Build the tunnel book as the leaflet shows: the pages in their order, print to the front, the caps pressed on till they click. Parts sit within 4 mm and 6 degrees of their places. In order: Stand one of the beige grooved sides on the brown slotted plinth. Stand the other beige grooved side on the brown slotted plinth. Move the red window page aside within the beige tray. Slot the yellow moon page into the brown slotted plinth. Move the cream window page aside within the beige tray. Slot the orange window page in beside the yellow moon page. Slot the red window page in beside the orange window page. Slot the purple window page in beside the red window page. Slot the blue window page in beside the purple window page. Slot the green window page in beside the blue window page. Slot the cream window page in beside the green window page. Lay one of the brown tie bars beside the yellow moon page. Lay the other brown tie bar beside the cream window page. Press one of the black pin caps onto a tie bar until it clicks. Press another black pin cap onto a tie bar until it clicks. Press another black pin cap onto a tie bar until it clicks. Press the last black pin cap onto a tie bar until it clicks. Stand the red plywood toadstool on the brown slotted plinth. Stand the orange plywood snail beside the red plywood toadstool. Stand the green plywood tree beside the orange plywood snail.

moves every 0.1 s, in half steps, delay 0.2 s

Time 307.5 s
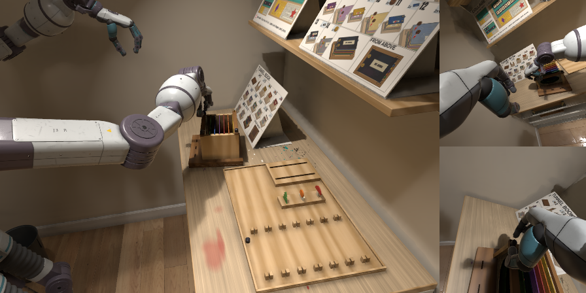C533 R478639553503600504536495593016t524531633i526581635m509555590e443593415 L406565552511599505407512467029t521467653i530417655m506417655e271557565

R528478397499490502500i500501500
R532484381501488503500i500500499e546514385
R533486378501488503500t500502500i500501500e541508381
R531494377499488502500e531510383
R529508378499488504500e521516386
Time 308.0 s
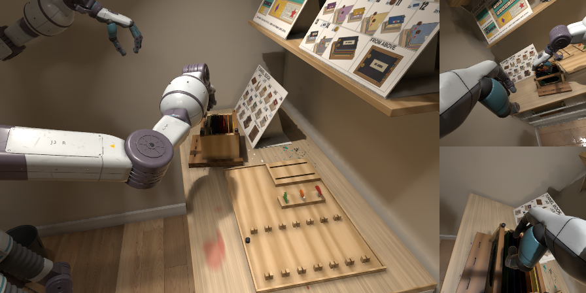C533 R485631528504600506527493596014t524534633i526581635m509554593e454595389 L406565552511599505407512467029t521467653i530417655m506417655e270557565

R530518381499488504500e514516387
R530530381499488504500
R530538381499488504500
R530544381499488504500
R531544383499488502500
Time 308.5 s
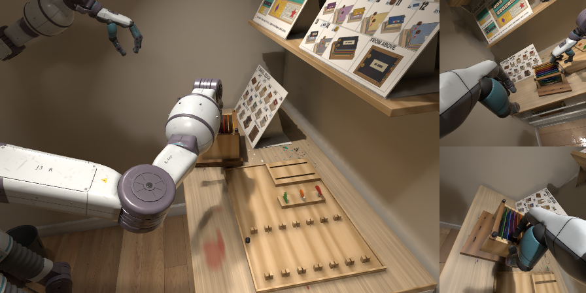C533 R493637496503600506517494598012t524535634i526582635m509554593e458600359 L406565552511599505407512467029t521467653i530417655m506417655e270557565

R530546385499488502500e488508405
R530546385499488502500e487506409
R530544385501488503500e483506414
R528548384500488504500e480506419
R530544385499490502500
